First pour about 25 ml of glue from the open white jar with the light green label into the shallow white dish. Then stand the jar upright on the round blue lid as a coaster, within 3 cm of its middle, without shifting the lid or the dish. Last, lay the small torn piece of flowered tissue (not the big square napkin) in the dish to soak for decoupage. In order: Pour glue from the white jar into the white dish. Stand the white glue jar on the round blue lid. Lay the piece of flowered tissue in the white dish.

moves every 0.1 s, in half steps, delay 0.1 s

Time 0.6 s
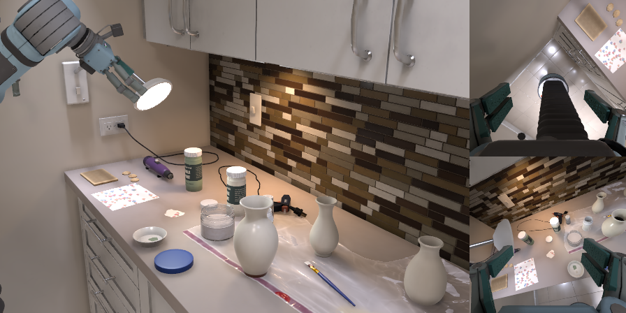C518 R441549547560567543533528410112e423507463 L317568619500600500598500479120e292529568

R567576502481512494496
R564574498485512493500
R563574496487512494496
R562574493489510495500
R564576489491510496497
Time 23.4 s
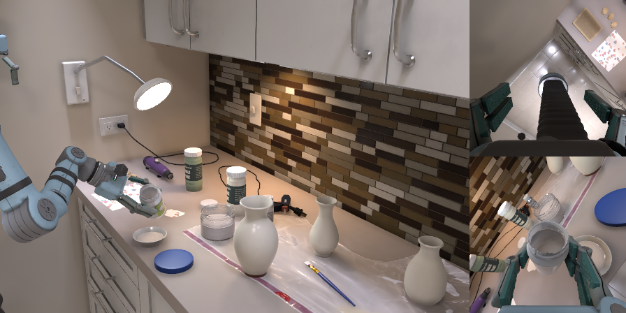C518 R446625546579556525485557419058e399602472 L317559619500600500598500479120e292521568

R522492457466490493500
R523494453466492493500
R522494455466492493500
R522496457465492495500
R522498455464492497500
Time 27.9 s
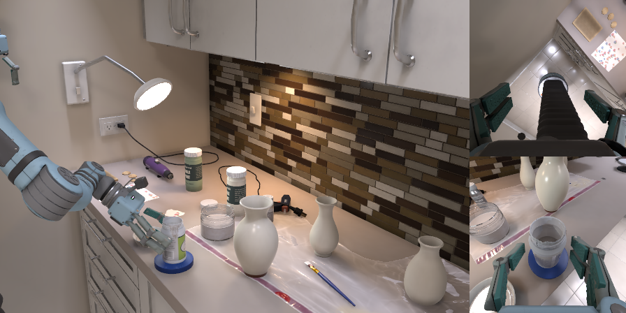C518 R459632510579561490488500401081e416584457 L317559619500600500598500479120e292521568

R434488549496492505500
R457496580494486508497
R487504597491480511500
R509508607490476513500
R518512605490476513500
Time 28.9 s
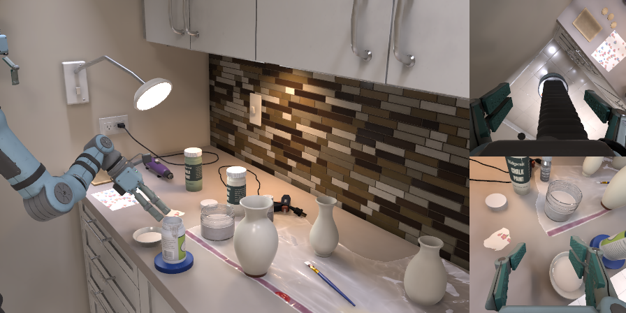C518 R451634555566575502521484404078e400601496 L317559619500600500598500479120e292521568

R514518590493476510500
R511516577496480509500
R510512561498484505500
R507508547498486504500
R504504526
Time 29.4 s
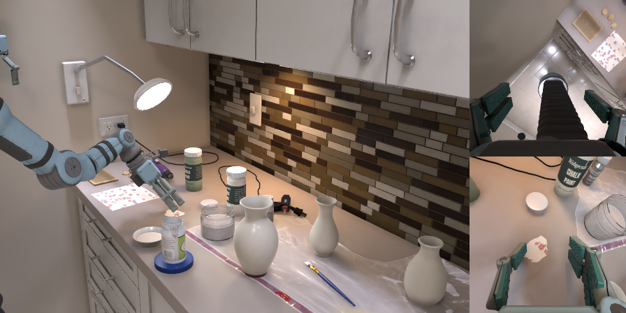C518 R455639578558581507540479411075e398592518 L317559619500600500598500479120e292521568

R500500509502496501500
hold
hold
hold
hold
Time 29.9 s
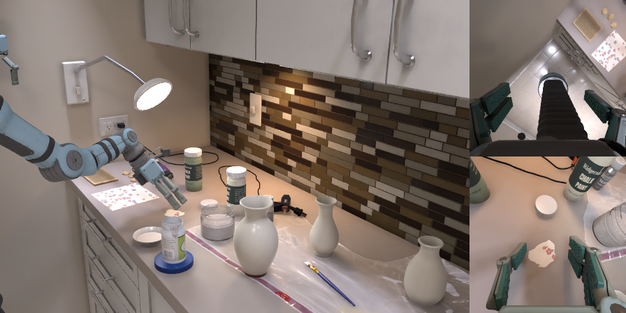C518 R456639581556582509544479413075e398590521 L317559619500600500598500479120e292521568

hold
hold
hold
hold
hold
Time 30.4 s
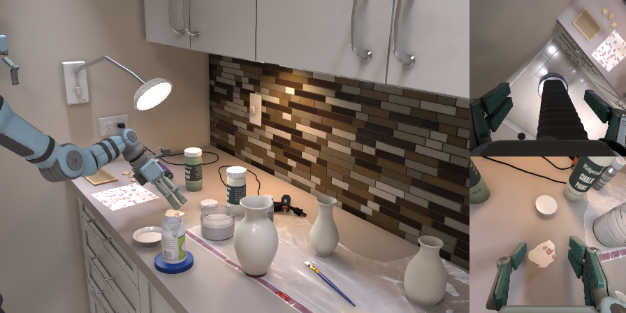C518 R456640581556582509544479413075e398590521 L317559619500600500598500479120e292521568

hold
R500500500500500500460
R498502499502500501460
R496506498502500501460
R496510498500500500469
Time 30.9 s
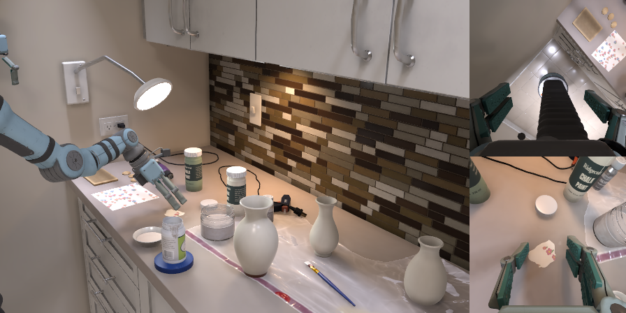C518 R456640581556582510544480413060e398590521 L317559619500600500598500479120e292521568

R496510498
R496510498
R496510498502500501500
R498510499
R500508500
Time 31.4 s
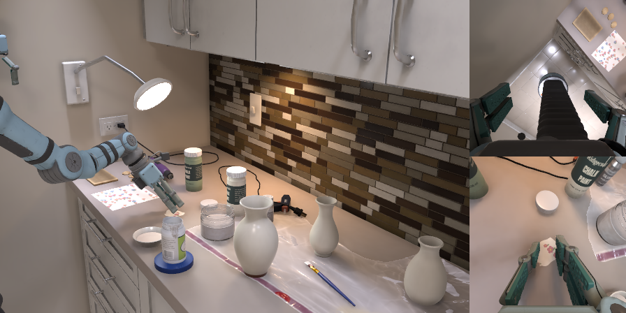C518 R455643581556582510544480413029e398591521 L317559619500600500598500479120e292521568

R498506499
R498506499
R500508500
R500506500
R500500500
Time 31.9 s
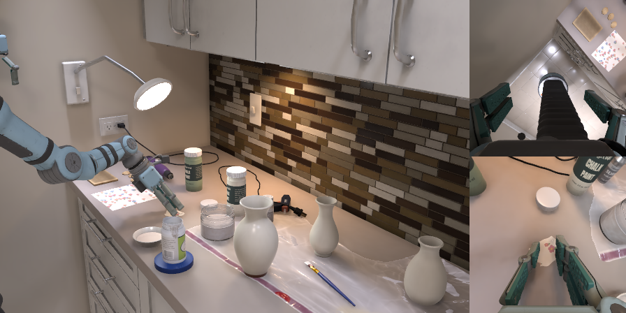C518 R455645581556582510544481412029e397591521 L317559619500600500598500479120e292521568

R500500500
hold
hold
hold
hold
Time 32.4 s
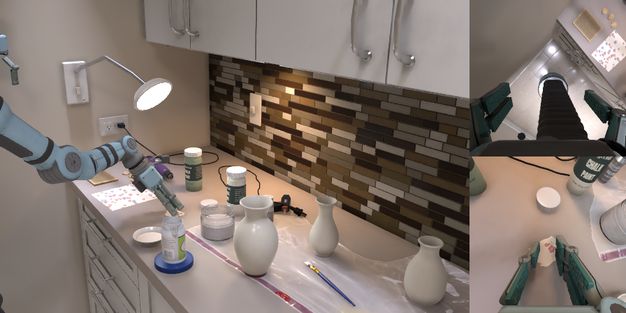C518 R455645581556582510544481412029e397591521 L317559619500600500598500479120e292521568

hold
R500502500499502497500
R498506499
R497508501498500499500
R500506500496498500496
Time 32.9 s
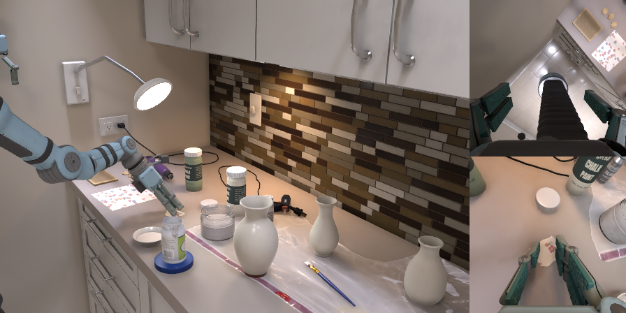C518 R455645581557581510543480412028e397591521 L317559619500600500598500479120e292521568

R500506500496496500500
R500506500496494500493
R502506501496494500500
R502506501496496500497
R502506501496494500500
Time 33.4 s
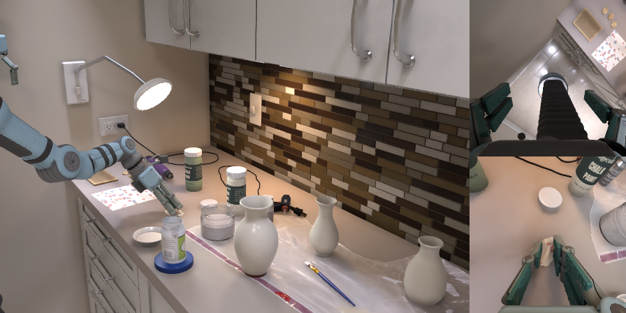C518 R455645581557581510547477415020e396591522 L317559619500600500598500479120e292521568

R500506500496494500497
R500506500496494500500
R499506502496492500497
R501508503489486500500
R500506504485478500496
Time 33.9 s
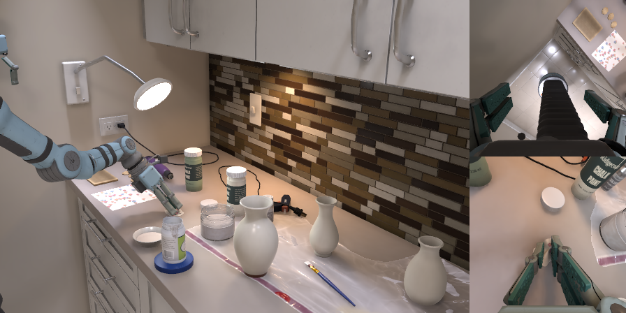C518 R455645581557581509551473418012e396591522 L317559619500600500598500479120e292521568

R498506504487482499500
R501506503494488499495
R502506501497494501500
R500508500
R500506500500500500500
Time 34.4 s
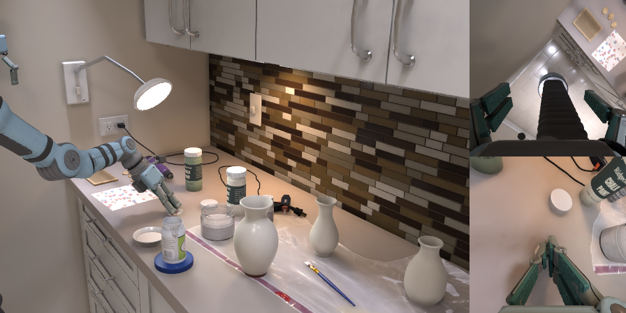C518 R454645582557582509561465429001e396590523 L317559619500600500598500479120e292521568

hold
hold
R500478500
R501452494
R495446467500496500500
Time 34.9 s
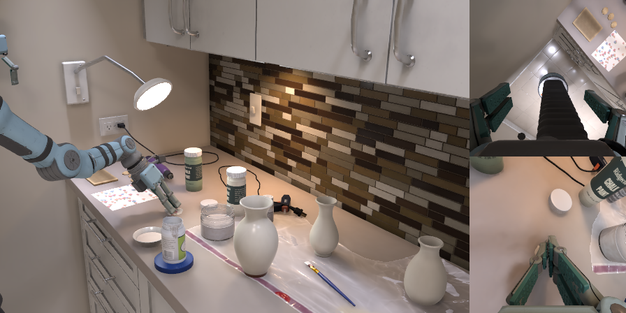C518 R454644582557581509561465429001e396590522 L317559619500600500598500479120e292521568

R487456437500494500500
R482478415500492500500
R479494401499490502500
R479502401499490502500
R480504403497490501500
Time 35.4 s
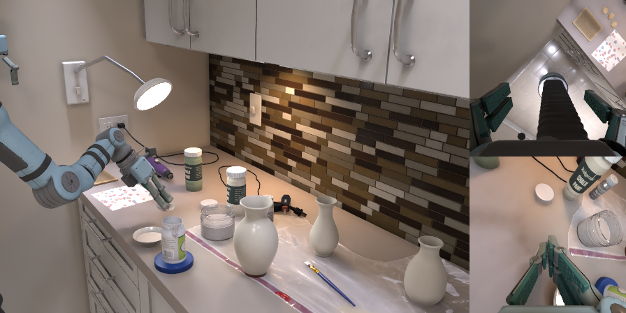C518 R450634565556581514566466433001e402599499 L317559619500600499598500479120e292520568

R481504412497490501500
R482504428497492503500
R487502441497494503500
R490502454499496502500
R492502474499498502500
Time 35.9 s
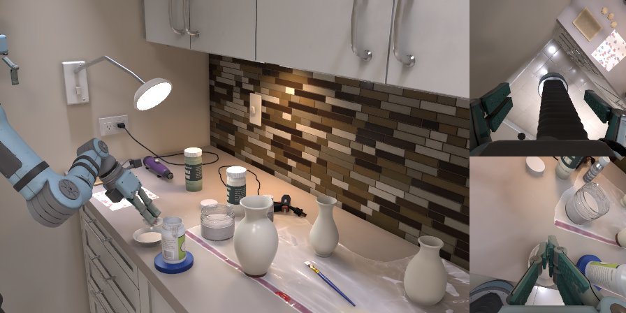C518 R445635543555582519572466439001e412593472 L317559619500600499598500479120e292520568

R497500492
hold
hold
hold
hold
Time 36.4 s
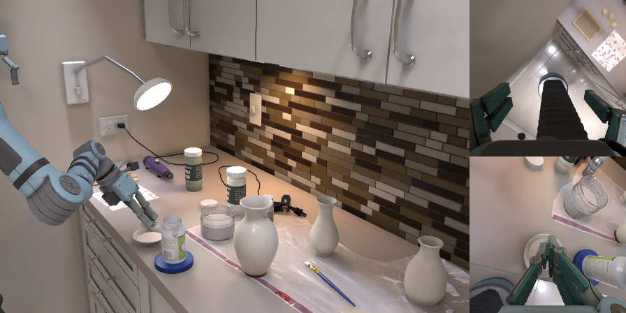C518 R444635540554582519572466440001e414591468 L317559619500600500598500479120e292521568

hold
hold
hold
hold
hold
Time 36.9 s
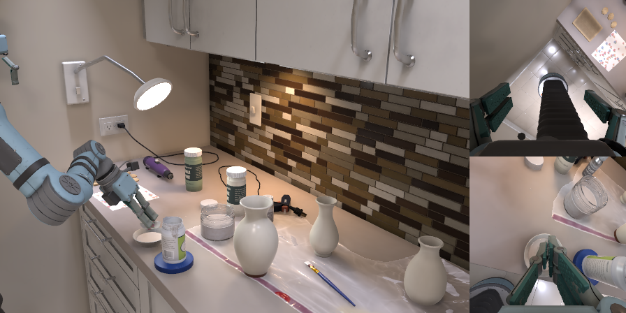C518 R444635539554582519572466440001e414591469 L317559619500600500598500479120e292521568

hold
R499504497
R499508497498498499500
R499512497
R498516499
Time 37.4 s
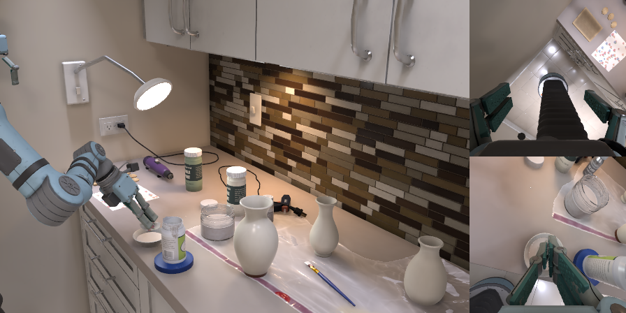C518 R444636539554582519573466441001e413591468 L317559619500600500598500479120e292521568

R500514500
R500512500
R500510500
R498510499
R498508499
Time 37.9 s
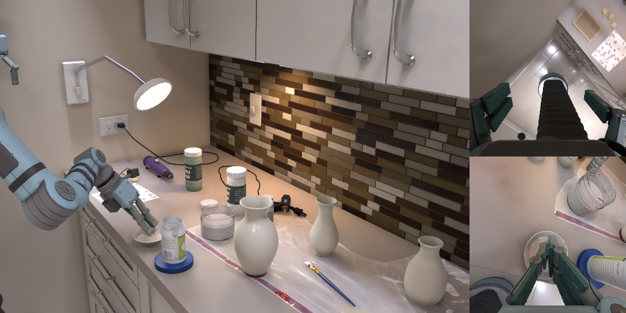C518 R444640539554582519573465441001e411593468 L317559619500600500598500479120e292521568

R498506499
R500504500
R500502500500500500513
hold
R500500500
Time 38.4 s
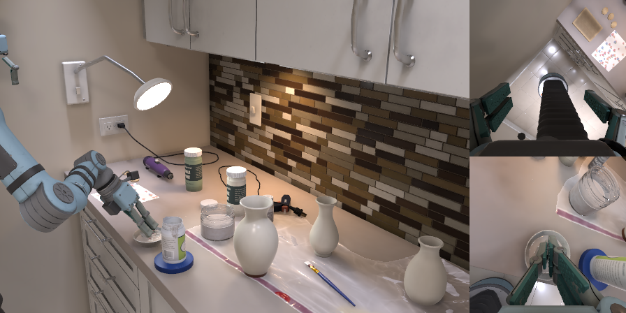C518 R444642539554582519573465441001e410594468 L317559619500600500598500479120e292521568

hold
hold
hold
R498496499500502500500
R498488499
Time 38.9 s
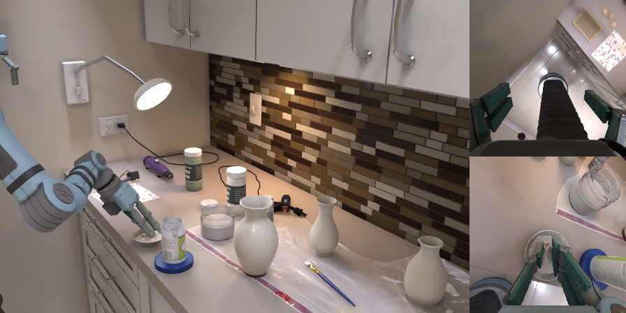C518 R444642539554582519573465441014e410594468 L317559619500600500598500479120e292521568

R500476500
R500464500500500500519
R498450499
R496440498500500500540
R496438498500500500533
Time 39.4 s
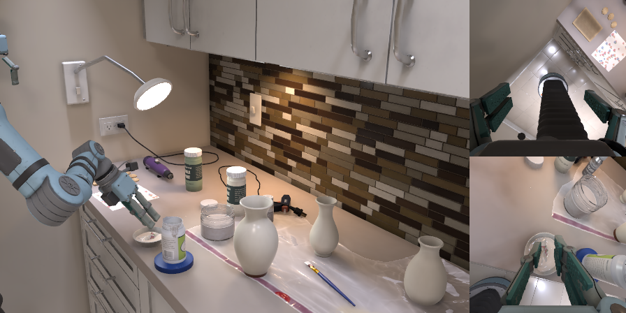C518 R443633539554582519572466440032e415590468 L317559619500600500598500479120e292521568

R496440498500500500533
R496448498
R496460498
R498478499
hold
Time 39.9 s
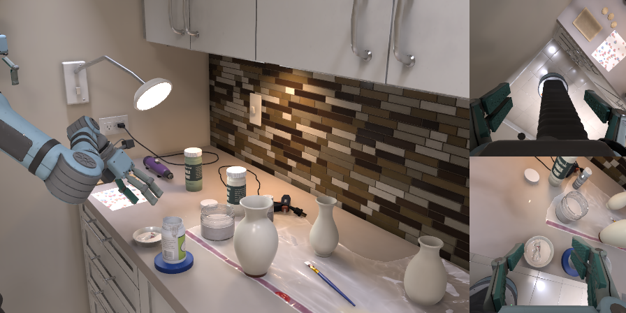C518 R442619538554582519572466440084e424579469 L317559619500600500598500479120e292521568

hold
hold
hold
hold
hold
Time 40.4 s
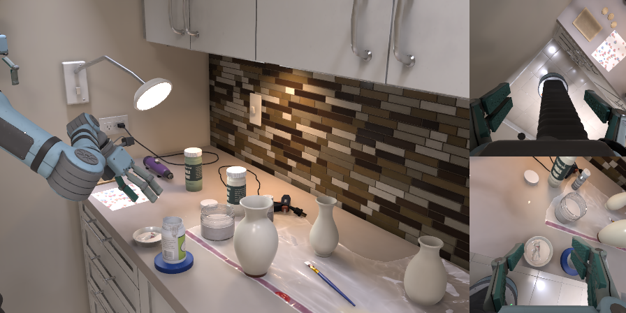C518 R442618539554582519572466440084e425578470 L317559619500600500598500479120e292521568

hold
hold
hold
hold
hold
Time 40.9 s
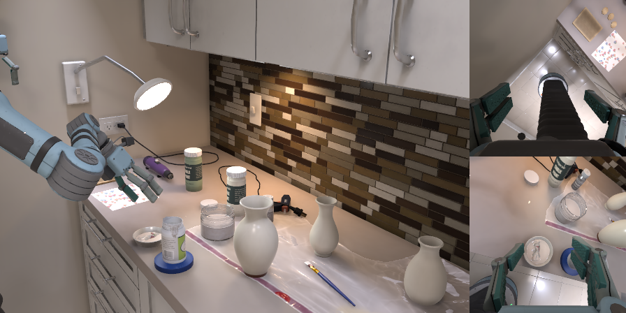C518 R442618539554582519572466440084e425578470 L317559619500600500598500479120e292521568

hold
hold
hold
hold
